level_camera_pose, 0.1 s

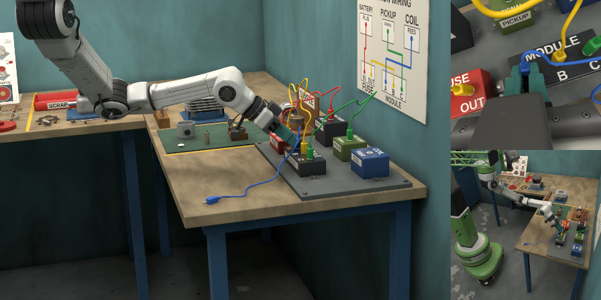R 152 557 1856, 74 67 2, 3 0 -100, 14. Base. Camera 631, -2 30 96, 100 5 0
R538639714574567502503500400014 B500500500

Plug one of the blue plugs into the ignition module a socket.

R538639714574567502503500400032
